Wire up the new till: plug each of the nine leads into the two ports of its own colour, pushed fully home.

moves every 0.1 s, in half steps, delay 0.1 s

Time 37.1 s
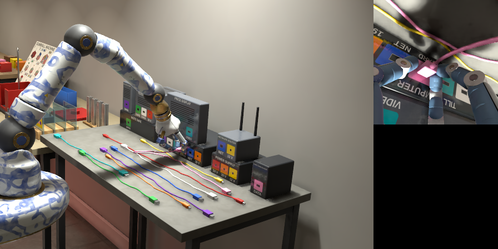C517 R500656695535587536433497574018t500465647i508505646m495503645e422554634

R531476436512500511500i493496496
R547486422517500513500i495498497
R555494415520500514500i496499498
R560498411521500516500e551524433
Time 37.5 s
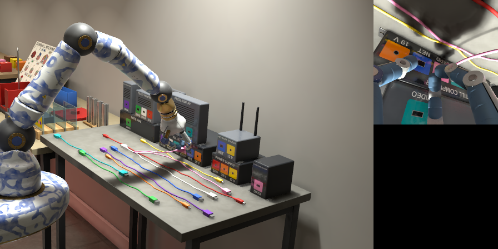C517 R507652681528585544434484573017t500464646i507503645m494502645e429555619

R560498411521500516500i497499499
R558500412520500514500
R559502414520500514500
R554510432517500513500
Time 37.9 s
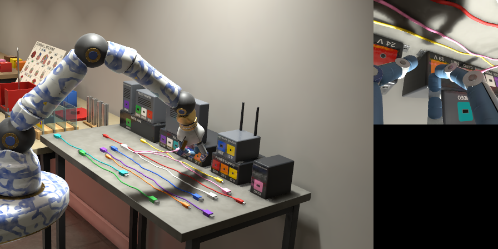C517 R520652662519580557437465569017t500464646i507503646m494502645e440563606

R550518455513502508500
R537524485508502504500i497499498
R522526503
R510516509
